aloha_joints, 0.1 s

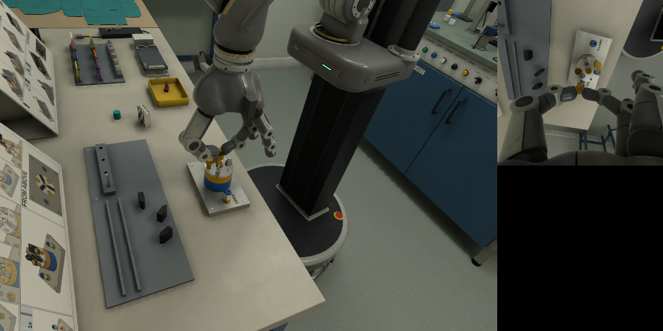R joints 8 39 44 99 -50 65 -149, 574 231 969, 1 0 -100, -100 0 -1, 7, tips 0 -17 158, 30 98 175, 0 13 160, -30 99 175. Torso joints 774. Base. Camera 841 601 1357, -51 -55 -66, -81 56 16
[0.138, 0.686, 0.764, 1.721, -0.880, 1.130, -2.596, 0.05, 0.000, -0.017, 0.158, 0.030, 0.098, 0.175, 0.000, 0.013, 0.160, -0.030, 0.099, 0.175, 0.774, 0.000, 0.000, 0.000]

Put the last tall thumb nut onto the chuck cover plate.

[0.171, 0.660, 0.803, 1.797, -0.876, 1.094, -2.670, 0.00, 0.000, -0.012, 0.155, 0.030, 0.098, 0.175, 0.000, 0.005, 0.156, -0.030, 0.099, 0.175, 0.774, 0.000, 0.000, 0.000]
